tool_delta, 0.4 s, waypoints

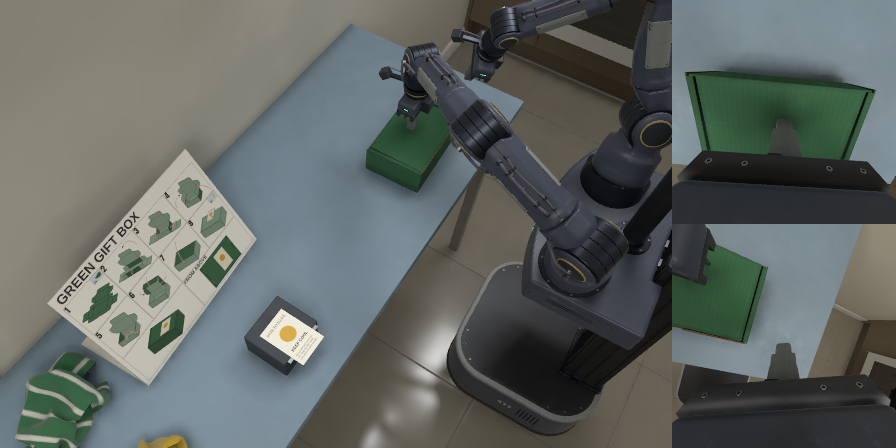R 347 1114 1151, -15 94 31, 15 -29 95, 0. L 198 1192 1052, 0 100 0, 52 0 85, 0. Base. Camera 1284, 0 85 53, 100 0 0

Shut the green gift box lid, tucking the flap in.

R500501500500500500503 L498467466488508492507 B500500500
